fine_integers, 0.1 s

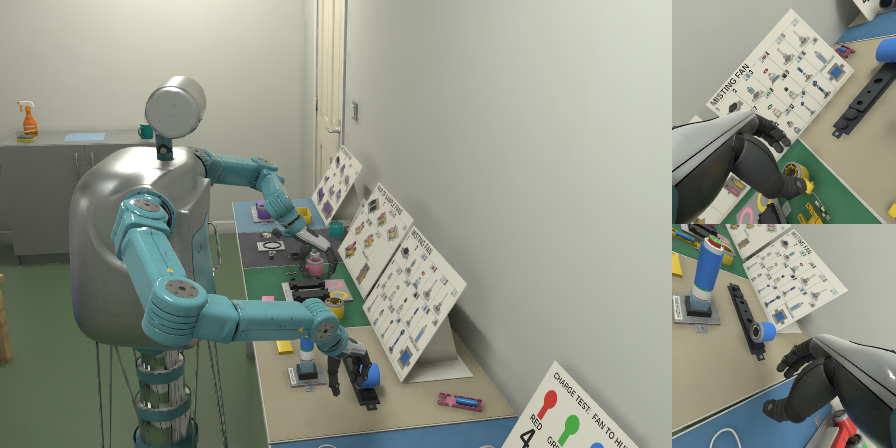R 481 -301 133, 0 0 -100, 71 70 0, 44, tips 15 17 124, 23 76 125, 6 76 125. L 404 196 171, 0 0 -100, -100 -1 0, 50, tips 15 -14 125, 24 -79 125, 7 -80 125. Base. Camera 440 -1494 920, 1 94 -34, 100 0 2
48135,-30052,13348,-12146,-28963,40,4434,1506,1687,12418,2350,7616,12533,625,7626,12529,40449,19623,17090,22363,-22038,66,5007,1542,-1424,12472,2397,-7898,12528,670,-7964,12536,0,0,0

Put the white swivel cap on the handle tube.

48135,-30065,13323,-12148,-28962,56,4454,1524,1641,12420,2375,7666,12530,627,7549,12524,40517,25240,16081,23225,-21179,24,4999,1551,-1437,12472,2395,-7869,12525,658,-8041,12536,-3,2,0
